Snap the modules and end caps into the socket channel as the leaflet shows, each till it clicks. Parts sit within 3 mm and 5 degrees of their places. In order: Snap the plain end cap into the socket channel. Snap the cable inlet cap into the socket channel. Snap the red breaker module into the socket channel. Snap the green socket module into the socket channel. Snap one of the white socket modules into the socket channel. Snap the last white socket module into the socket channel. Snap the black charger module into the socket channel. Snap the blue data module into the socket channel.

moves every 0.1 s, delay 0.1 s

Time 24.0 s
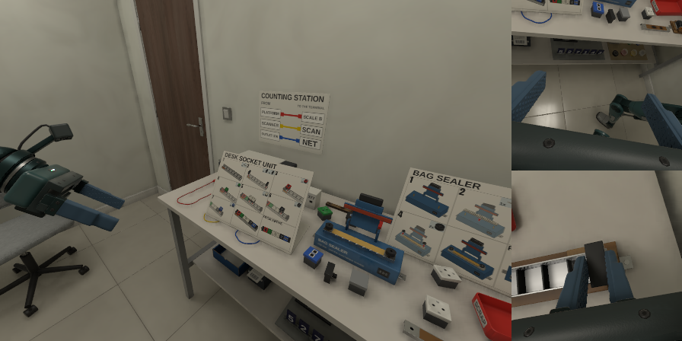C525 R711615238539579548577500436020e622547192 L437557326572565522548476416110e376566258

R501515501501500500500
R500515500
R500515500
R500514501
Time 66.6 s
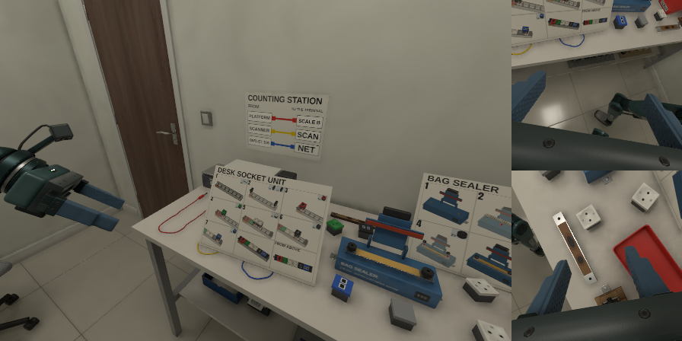C525 R656581303469591529569500573062e634547224 L437557326572565522548476416110e376566258

B525489531
B537483547
B547480559
B553478568
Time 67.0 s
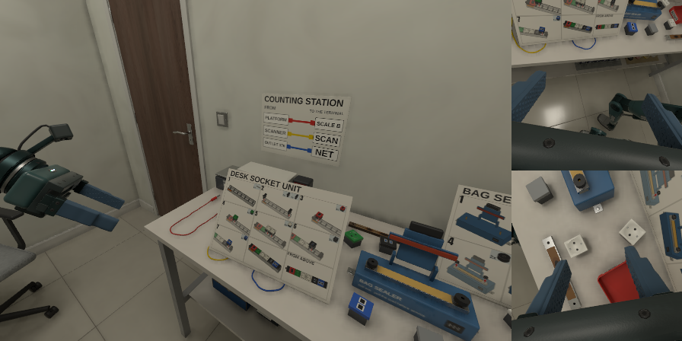C525 R656581303469590529569500573062e633547219 L437557326572565522548476416110e376566258

B557477572
B556477571
B552478566
B544481557
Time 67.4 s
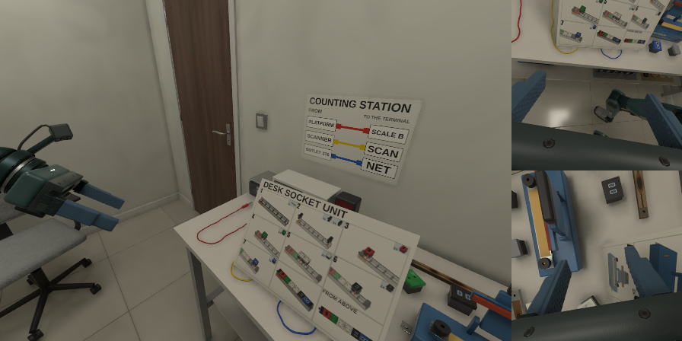C525 R656581302469591529569500573062e633547218 L437557326572565522548476416110e376566257

B535486545
B522491529
B509496512
hold
